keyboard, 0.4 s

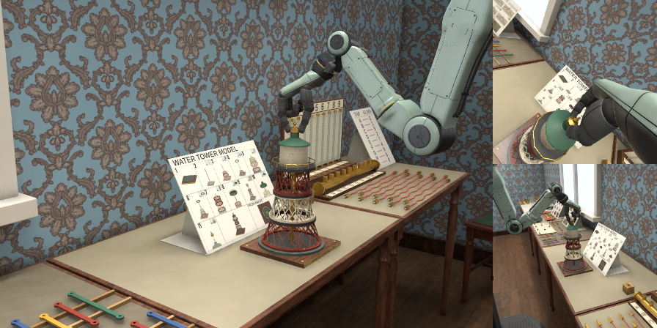R 139 221 1472, 0 100 0, -93 0 37, 8, tips 17 37 149, 23 73 150, 8 54 84, -14 50 75. Base. Camera 1348, 0 22 98, 100 -1 0

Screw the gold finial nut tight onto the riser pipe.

> z8 thumb -5 -18 3 index 0 16 3
